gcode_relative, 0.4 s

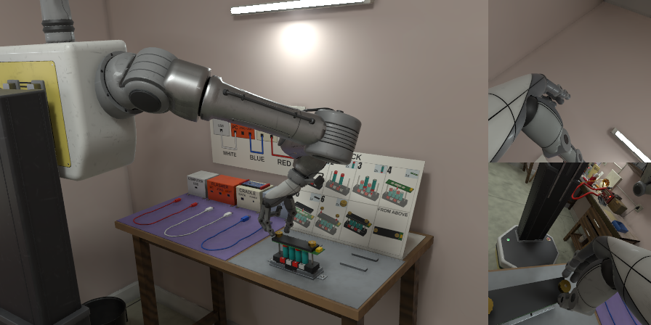R 483 -278 108, 2 0 -100, -66 75 -1, 27, tips 15 29 134, 25 72 136, 6 73 135, -11 43 71. L 515 350 608, 81 -56 17, -47 -80 -36, 104, tips 9 10 133, 25 -112 135, 7 -113 135, -11 -113 131. Base. Camera -580 -920 662, 79 56 -27, 56 -82 -6

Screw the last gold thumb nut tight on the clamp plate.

T1 G91 G1 X0.0 Y0.5 Z0.1 A0.1 B0.3 C46.4 S27.6
T2 G91 G1 X0.1 Y0.5 Z-0.2
